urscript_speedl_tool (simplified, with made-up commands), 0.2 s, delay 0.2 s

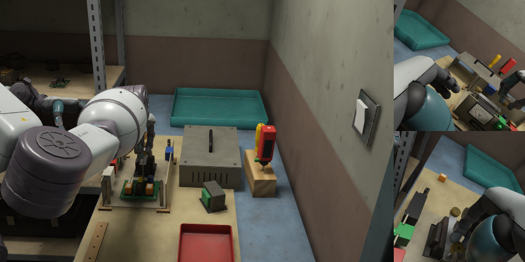R -155 624 1083, 1 100 1, 24 -1 97, 13, tips 21 39 153, 34 73 154, 9 73 154. L -395 613 1231, 56 39 -73, -80 0 -60, 105, tips 21 5 153, 30 -121 155, 6 -121 154. Base. Camera 1549, 1 45 89, 100 -3 0

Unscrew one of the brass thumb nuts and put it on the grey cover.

right: speedl(in_tool([0.001, -0.002, -0.005, 0.00, 0.00, 0.00]), a=5)
right: rq_move(255)
right: set_thumb([0.000, 0.000, 0.000])
right: set_index([0.000, 0.000, 0.000])
right: set_middle([0.000, 0.000, 0.000])
left: speedl(in_tool([0.000, 0.000, 0.000, 0.00, 0.00, 0.00]), a=5)
left: rq_move(29)
left: set_thumb([0.000, 0.000, 0.000])
left: set_index([0.000, 0.000, 0.000])
left: set_middle([0.000, 0.000, 0.000])
set_base([0.000, 0.000, 0.00])
